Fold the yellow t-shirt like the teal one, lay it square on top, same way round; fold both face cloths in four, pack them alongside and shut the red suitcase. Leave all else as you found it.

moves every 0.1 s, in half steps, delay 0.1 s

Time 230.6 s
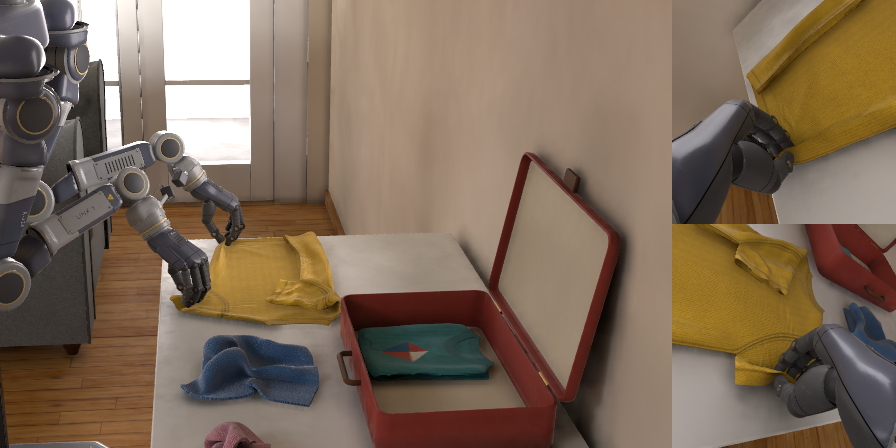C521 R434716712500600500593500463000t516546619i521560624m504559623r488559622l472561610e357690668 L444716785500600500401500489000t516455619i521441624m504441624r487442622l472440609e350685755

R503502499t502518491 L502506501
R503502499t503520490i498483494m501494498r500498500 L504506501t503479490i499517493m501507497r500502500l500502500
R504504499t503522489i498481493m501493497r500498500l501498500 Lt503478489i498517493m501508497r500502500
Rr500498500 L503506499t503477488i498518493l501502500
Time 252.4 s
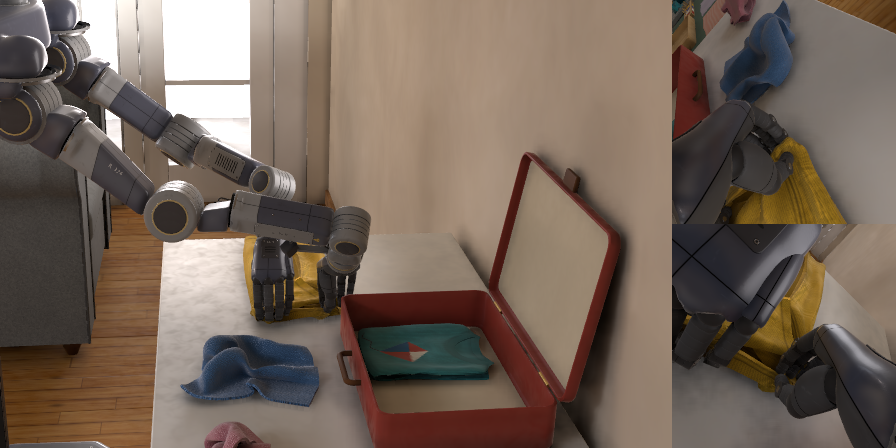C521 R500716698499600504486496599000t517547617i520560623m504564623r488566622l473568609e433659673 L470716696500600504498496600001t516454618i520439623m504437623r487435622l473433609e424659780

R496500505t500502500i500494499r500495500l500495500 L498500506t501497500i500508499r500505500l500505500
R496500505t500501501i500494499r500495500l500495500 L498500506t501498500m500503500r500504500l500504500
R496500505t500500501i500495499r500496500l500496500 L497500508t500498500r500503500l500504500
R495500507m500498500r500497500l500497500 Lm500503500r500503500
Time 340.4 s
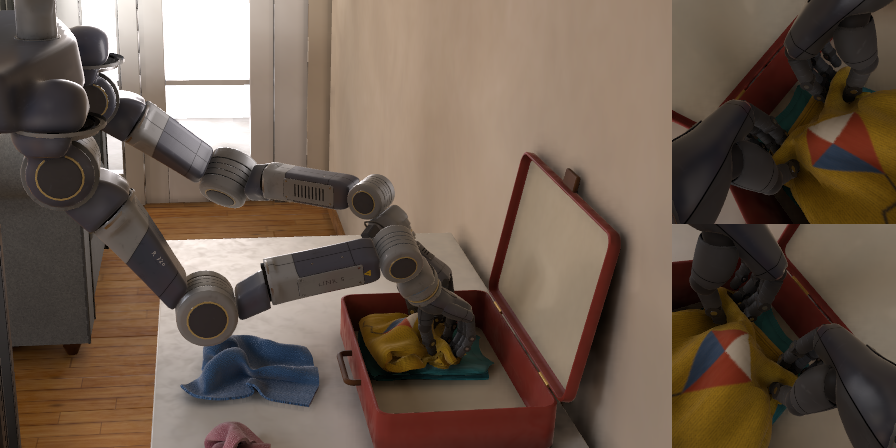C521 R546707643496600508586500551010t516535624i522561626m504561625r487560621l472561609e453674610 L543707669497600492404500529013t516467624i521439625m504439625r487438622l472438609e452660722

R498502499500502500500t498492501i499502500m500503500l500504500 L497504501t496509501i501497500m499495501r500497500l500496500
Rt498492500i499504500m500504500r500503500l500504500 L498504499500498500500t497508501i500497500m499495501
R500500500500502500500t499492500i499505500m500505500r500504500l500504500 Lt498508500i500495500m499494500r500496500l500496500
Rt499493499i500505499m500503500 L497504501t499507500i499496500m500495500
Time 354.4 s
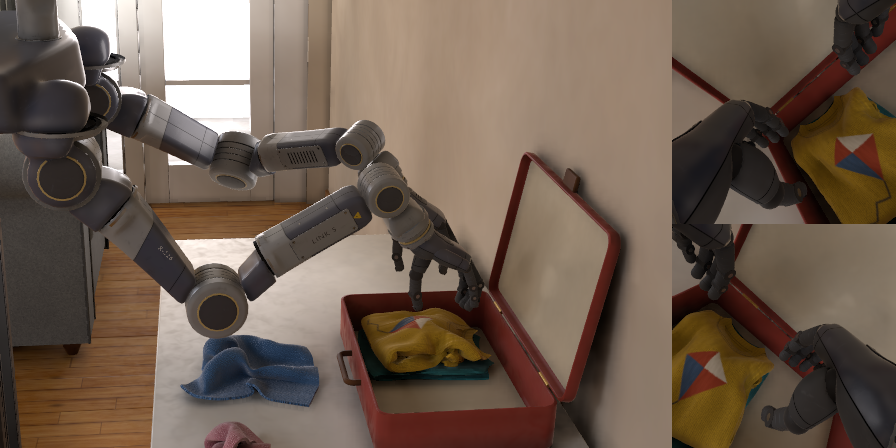C521 R543683637499600505596499529059t515510624i521584625m504584625r487585622l472586610e456672611 L539683674499600495400500506059t515490625i521416626m504415626r487416622l473416611e456653727

R427496479497500501500m500498500 L425496495t500495500i500502500r500501500l499498498
R421496477t500502501m499500500r500498500 L417496494502500501500t500501500i500499500r500502500l499496498e471526524
R419496478498500499500t500506500i500497500m500498499 L415496494i500501500m500501500l500499499e471524522
R417496477t500501500i500499500m500499500r500498500l500499500 L415496494502500501500t500500499i500500499r500502500l500501499e471526517
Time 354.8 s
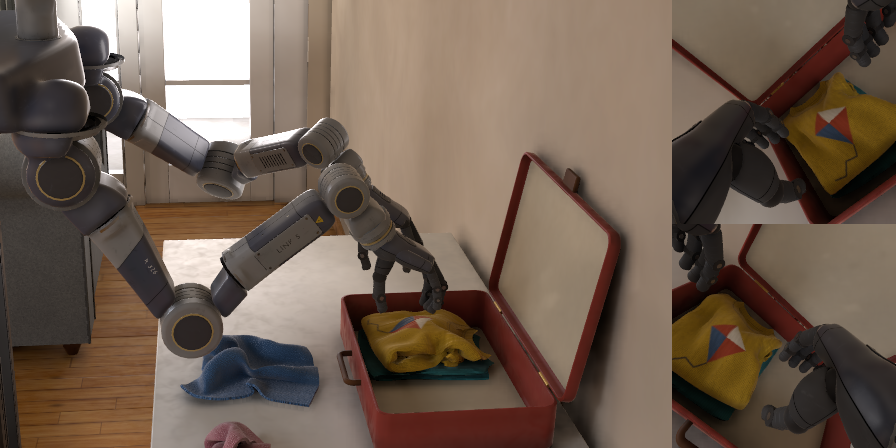C521 R525682631500600504596499529056t515512624i521582625m504583625r487582622l472585610e444681608 L520682672500600496400500505055t515487625i521417626m504417626r487418622l472414609e448661733

R417496477497500501500t500506500i500497500m500498500 L415496496t500495500i500503500m500502500e472526514
R417496477t500499500i500499500m500497500r500498500l500498500 L415496494502502501500t500499500m500502500r500502500l500503500
R417496477t500504500i500498500m500499500r500499500 L415496494t500495500i500503500m500502499r500501500
R417496475t500499500m500498500r500499500l500498500 L415496494504500501500t500501500i501500500m500501500r500502500l500502500
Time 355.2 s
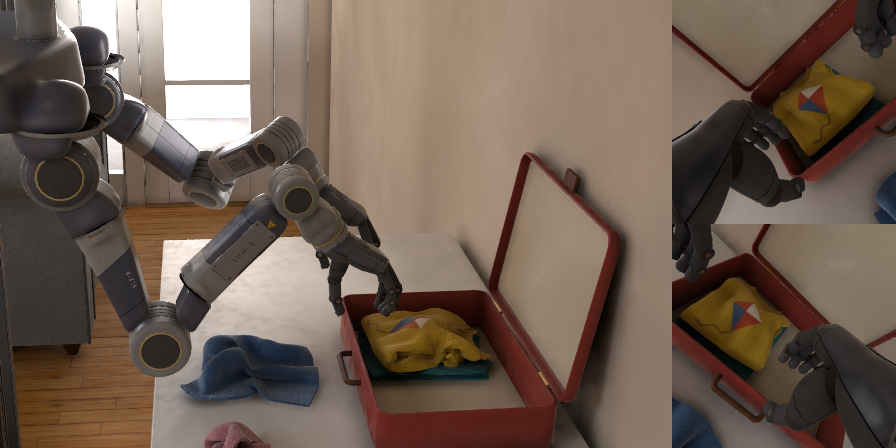C521 R507681626500600503596499528050t515515624i521580625m504580625r487581622l472583610e433687605 L502681671500600497400501506050t515485624i521420626m504420625r487419622l472417609e441667735

R417496475497500501500t500504500i500498500m500499500r500499500 L415496494i500501500m500501500e480516504
R417496477t499500500i500499500m500500501r500498500 L415496494t500501500r500502500l500501500e480516504
R417496477t500505500i500497500m500499500 L415498496t500495500i500503500m500501500e479518499
R417496475t500499500i500499500m501500500r500498500l500498500 L415498496t499500500i500501500r500502500l500501500e479518495
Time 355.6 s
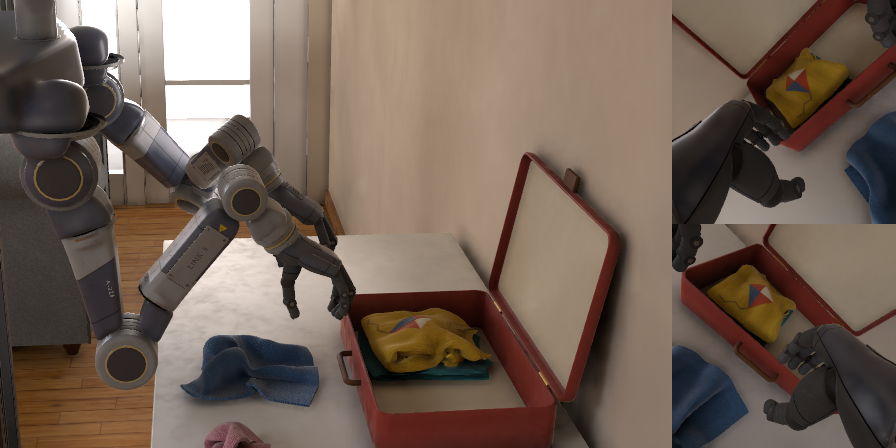C521 R489680621500600502596499528047t515517624i521578625m504580626r488579622l472581610e421691603 L483680670500600498400500506048t515484624i521421626m504420625r487421622l472419609e436671736

R417496475498500499500t500504500i500498500m500498500 L417496494504500501500t500495500i500503500m500502500r500501500e486514493
R419496478t500499500i500499500m500499500 L418496493t500501500i500501500m499500500r500501500l500502500e491512488
R428496481497500501500t500499500m500497500r500499500 L424496493t500496500i500503500m500501500e492512487
R438498483t500499500m500499500 L436498495t500501500i500501500r500501500e497506490
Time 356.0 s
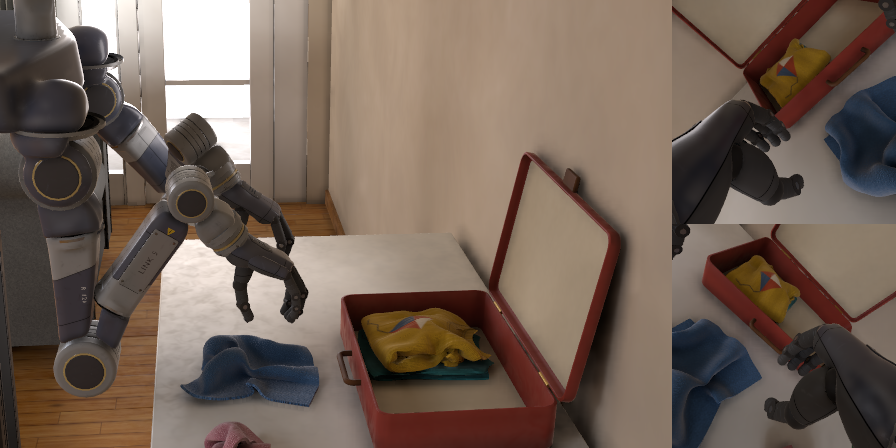C521 R472679616501600501596499528044t515518624i521576625m504578625r488578622l472580610e407692601 L466679669500600499400500505044t515482624i521423626m504421625r487422622l472421609e433674734

R458498487t500499500m500498500 L455498497m500502500e515488505
R479500495 L469498498502500501500e536464519
R494500498 L483500500e530466517
hold
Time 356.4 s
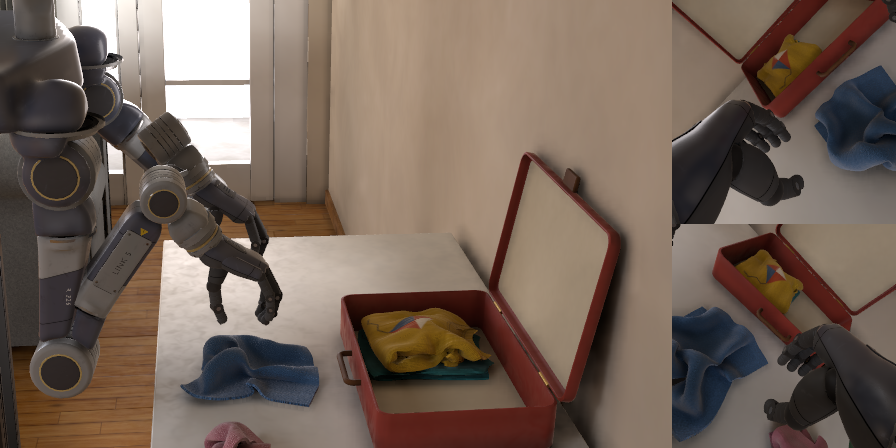C521 R466679615500600501596500528044t515517624i521576625m504576625r488577622l472579610e401692601 L458679669500600500400500505043t515482624i521424626m504423625r487423622l472421609e437669736

hold
L498498499
hold
R501500498 L501500498
R503500497 L504500495 B498502500
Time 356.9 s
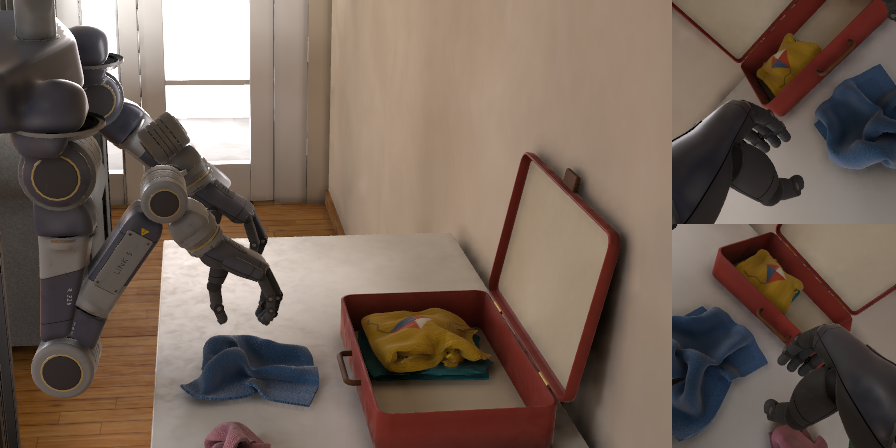C521 R466679615500600501596500528044t515517624i521576625m504576625r488577622l472579610e402692601 L458679669500600500400500505043t515482624i521424626m504423625r487423622l472421609e438669736

R506498494 L507498492 B497504500
R507498492 L507498492 B495505500
R510498491 L510500491 B494506500
R513500488 L511500487 B494508500
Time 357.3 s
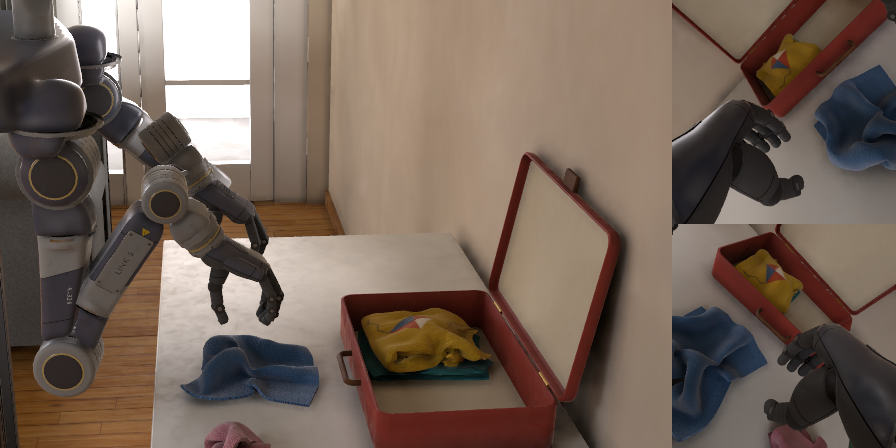C521 R467679614500600501596500528044t515517624i521576625m504576625r488577622l472579610e402692603 L459679669500600500400500505043t515482624i521424626m504423625r487423622l472421609e438669736

R514500484 L513498486 B493509500
R518500485 L518498485 B492509500
R519498483 L519498483 B491510500
R518498479 L519498481 B491511500
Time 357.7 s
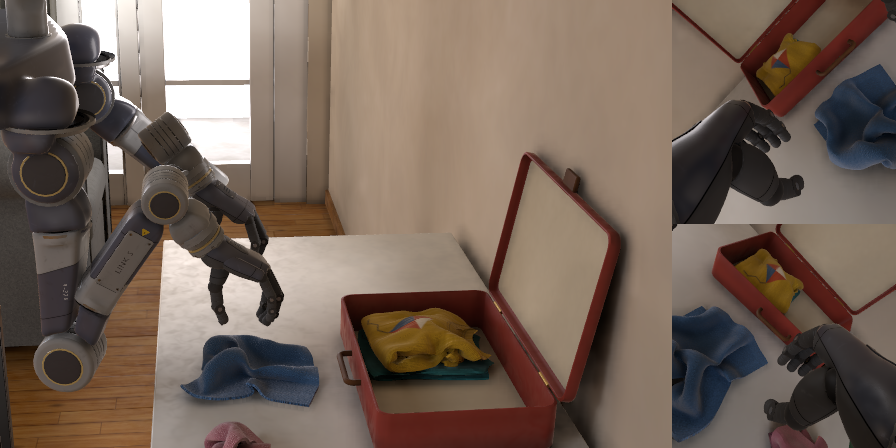C521 R467679615500600501596500528044t515517624i521576625m504576625r488577622l472579610e402692607 L459679669500600500400500505043t515482624i521424626m504423625r487423622l472421609e436668737

R520498479 L520500479 B490512500
R521498482 L520500479 B490512500
R522500480 L522500480 B489512500
R522500480 L522498480 B489512500
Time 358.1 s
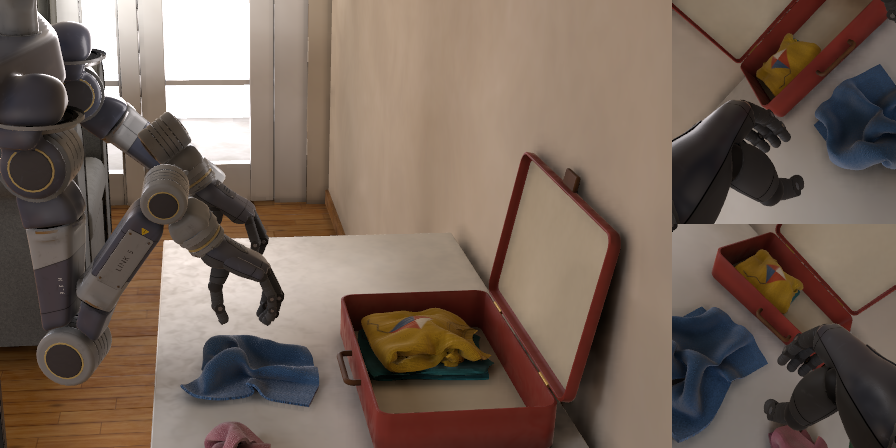C521 R467679615500600501596500528044t515517624i521576625m504576625r488577622l472579610e402692612 L459679669500600500400500505043t515482624i521424626m504423625r487423622l472421609e434666738

R521498478 L521498478 B490512500
R520498479 L520500479e517488489 B491511500
R521500482 L521500482 B491511500
R519500481 L519498481 B491511500
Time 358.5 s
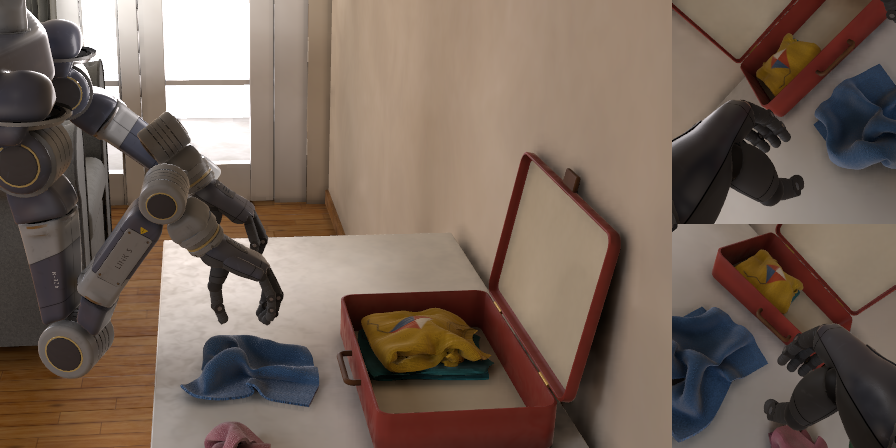C521 R467679615500600501596500528044t515517624i521576625m504576625r488577622l472579610e403691616 L459679669500600500400500505043t515482624i521424626m504423625r487423622l472421609e433664740

R517498483 L517498483 B491510500
R513498486 L513498486 B492509500
R513498488 L513498488 B493508500
R512500489 L512500489 B494506500
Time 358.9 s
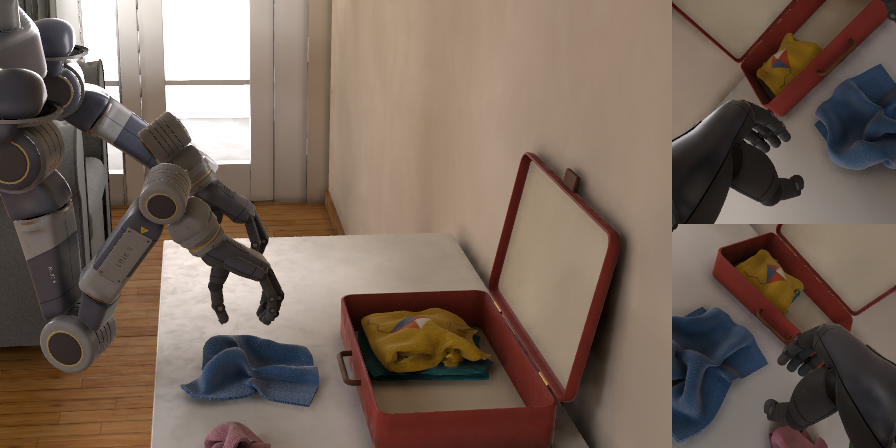C521 R467679615500600501596500528044t515517624i521576625m504576625r488577622l472579610e402691618 L458679669500600500400500505043t515482624i521424626m504423625r487423622l472421609e431663740

R510500491 L510500491 B495505500
R505500491 L505500491 B497504500
R502498494 L502498494 B498503500
R501498498 L503498499
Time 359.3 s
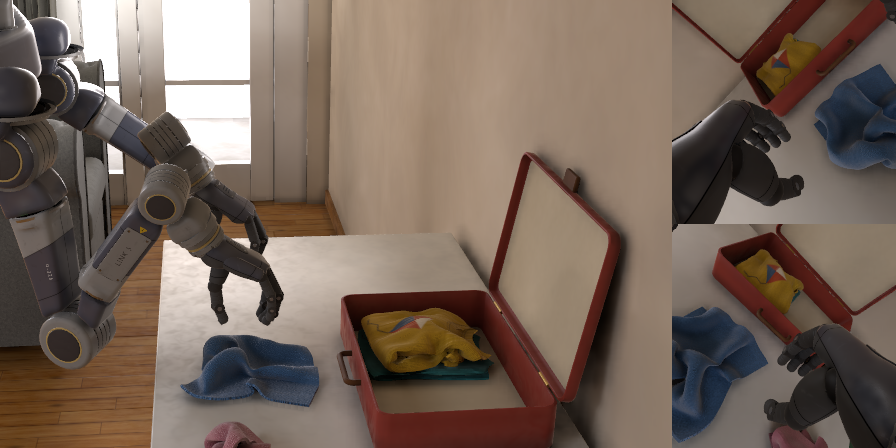C521 R467679615500600501596500528044t515517624i521576625m504576625r488577622l472579610e402690620 L458679669500600500400500506043t515482624i521424626m504423625r487423622l472421609e430662741

hold
hold
hold
hold
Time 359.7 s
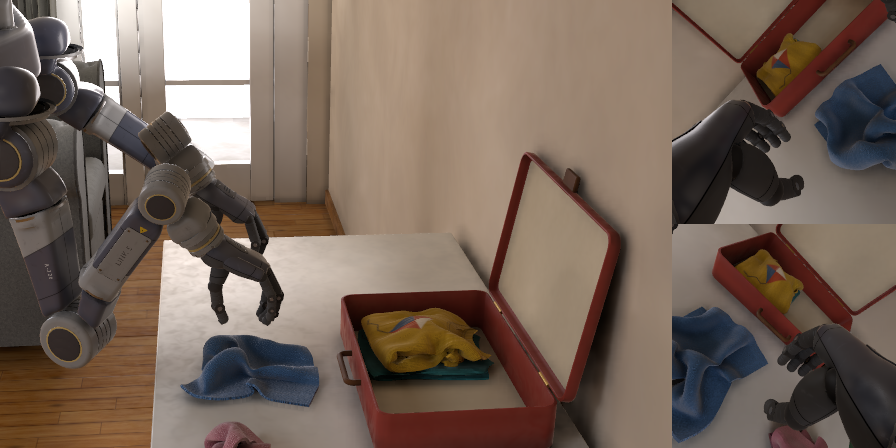C521 R467679615500600501596500528044t515517624i521576625m504576625r488577622l472579610e402690620 L459679669500600500400500505043t515482624i521424626m504423625r487423622l472421609e430662741

hold
R501500503500498500500 L494500498500504500500
R504500501500494500500t500501500i500499500r500499500l500499500 L491500495500510500500m500501500r500501500l500501500
R508500503500490500500 L490502492500516500500
R509502503500488500500r500499500 L487502489500520500500t500499500i500501500
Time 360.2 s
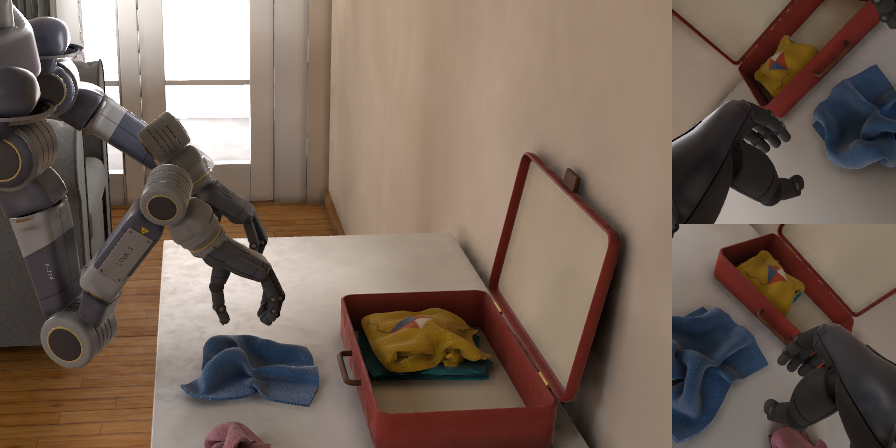C521 R467679615500600501595500531043t515518624i521576625m504576625r488577622l472579610e403690620 L458679668500600500401500511043t515482624i521424626m504424625r487423622l472421609e429662741

R511504504500486500500m500499500 L483504483500524500500
R514504503501484498500r500499500l500499500 L481506481500528500500r500501500l500501500
R516504503501482498500 L483506481498530499500m500501500
R515506505498482499500r500499500l500499500 L483506481498530499500i500501500
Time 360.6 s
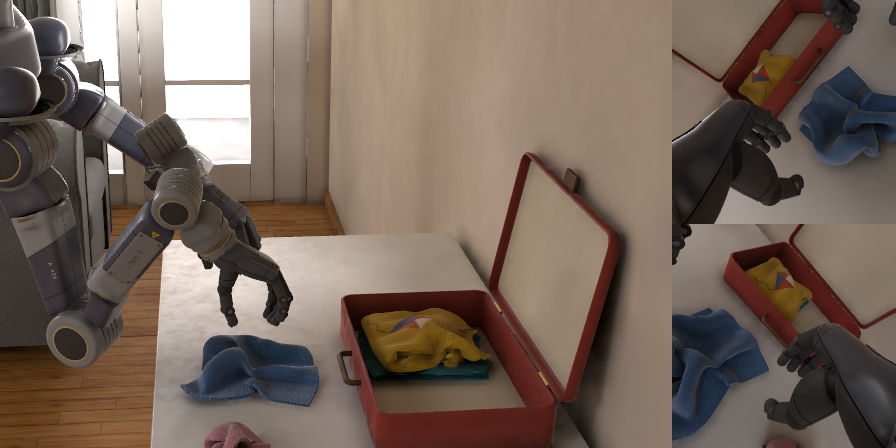C521 R470680615500600501592500540042t515518624i521576625m504576625r488576622l472578610e405689619 L455680665500600501404500527042t515482624i521425626m504424625r487424622l472422609e428663742

R513508506498484499500t500505500i500497500m500499500 L484508480500530500500e499496510
R513508505500484500500t500501500i500499500m499500500r500499500l500499500 L484508480500530500500t500499500r500501500l500501500e501494509
R514508503500482500500t500504500i500497500m500498500 L486508480500528500500m500501500
R514508503500482500500t500500499i500499500m500499500r500499500l500499500 L486510478500528500500i500501500m500501500
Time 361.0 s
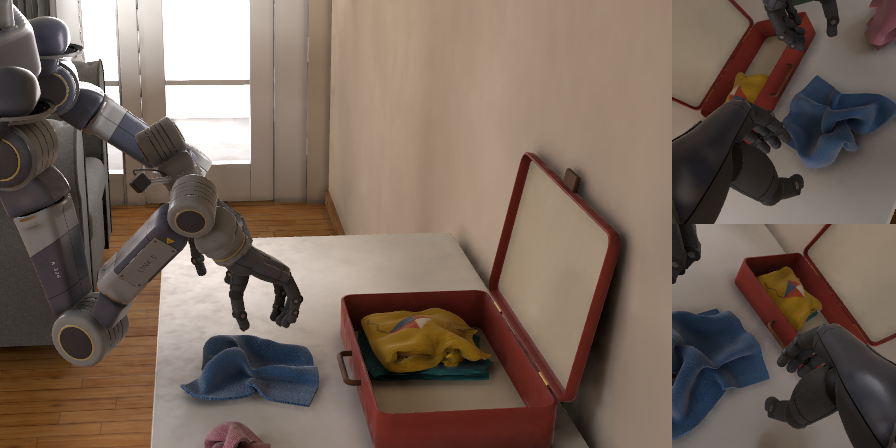C521 R474682616500600500585500552039t515521624i521574625m504575625r488575622l472578610e408688618 L452682660500600500412500548041t515481624i521426625m504425625r487425622l472423609e428663745

R512508502500484500500t500499500i501500500 L487510476498530499500t500499500
R511508504501484498500t500499500i500501500m500499500r500499500l500499500 L488510479498530499500r500501500l500501500
R511510504501482498500 L488510479500528500500t500499500m500501500
R511512504500482500500i500499500m500499500r500499500l500499500 L491510478500528500500i500501500m500501500
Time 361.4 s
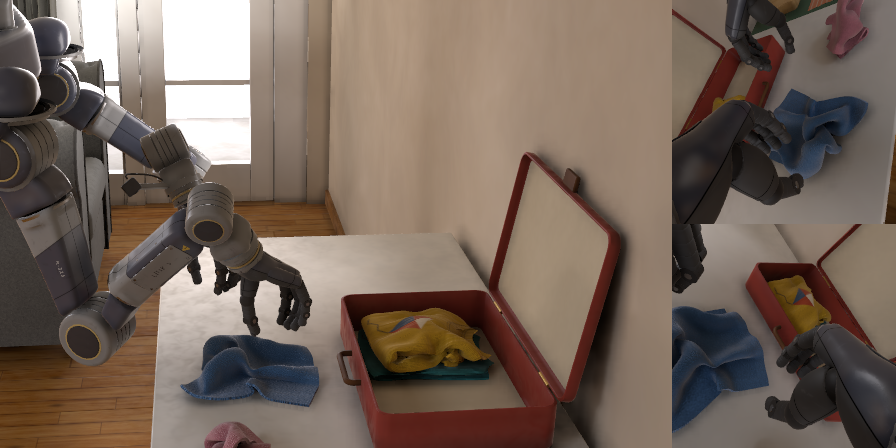C521 R477685617500600500577500564038t515520624i521574625m504573625r488574622l472576610e411687617 L449685655500600500427500569039t515480624i521427625m504426625r487426622l472424609e428663745

R511512504500484500500i500499500 L491512478500530500500t500499500
R511510504500484500500r500499500l500499500 L491512478497530501500r500501500l500501500e506492502
R511510504498484499500t500505500i500498500m500499500 L493512478497528501500t500499500
R509512503498484499500t500501500i500499500 L495512477500528500500
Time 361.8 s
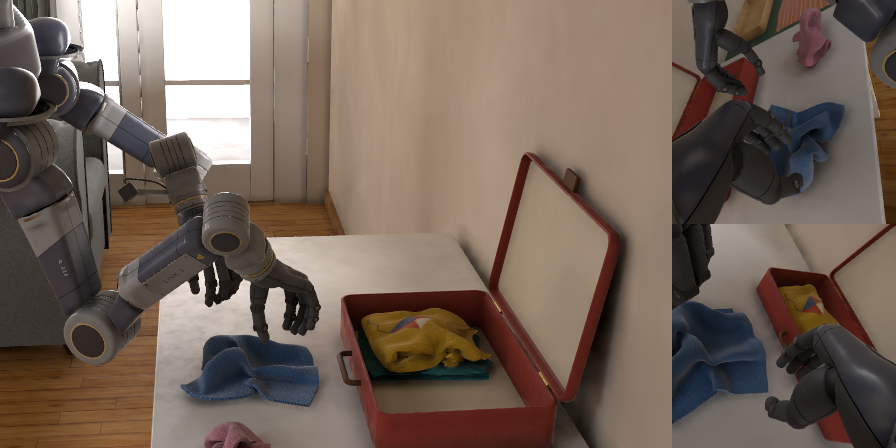C521 R480687618500600501569500573037t515520624i521573625m504573625r488573622l472576610e413686617 L448687650500600500442500582037t515480624i521428625m504427625r487426622l472424609e428662745

R509512503501484498500 L495512477500530500500
R509514503501484498500 L495512477498530499500t500499500i500501500
R509514505500484500500 L496514475498528499500m500501500
R508514507500484500500 L496516475500528500500
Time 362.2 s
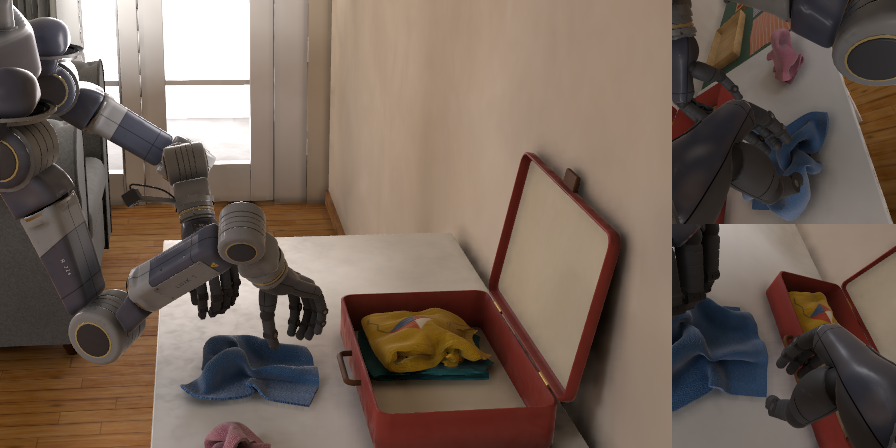C521 R483691618500600500558500582035t515522624i521572625m504572625r488573622l472575610e415685615 L447691644500600500465500594036t515479624i521428625m504427625r488427622l472425609e430660743

R508516507500484500500 L496518475500530500500
R508518507500486500500r500499500l501499500 L497518473500530500500l500501500
R506520506500486500500 L498518474500528500500
R506520506500486500500 L499520472498528499500e510490476
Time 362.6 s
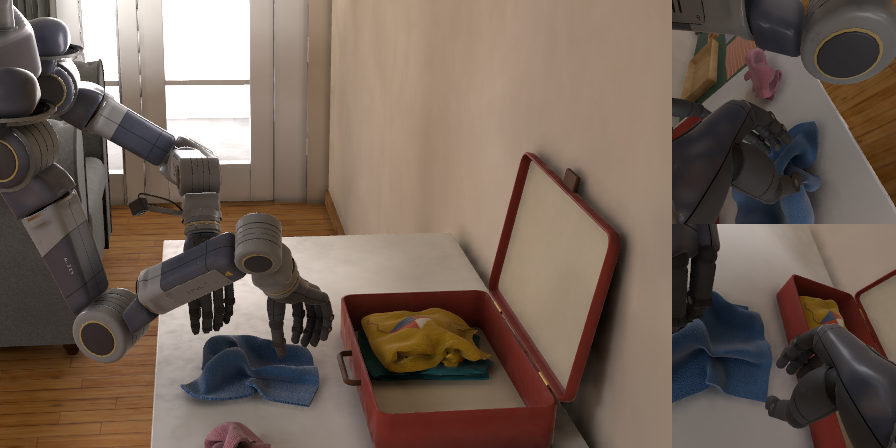C521 R485695620500600500548500588035t515522624i521572625m504572625r488573622l472575610e416685615 L447695638499600500487500599035t515479624i521429625m504428625r488427622l472425609e433659738

R506520508501486498500 L499522472498530499500
R506520508501484498500 L499522472500530500500t500499500r500501500
R506522508500484500500t500501500 L499522472500530500500
R506522508500486500500 L501522473498528499500
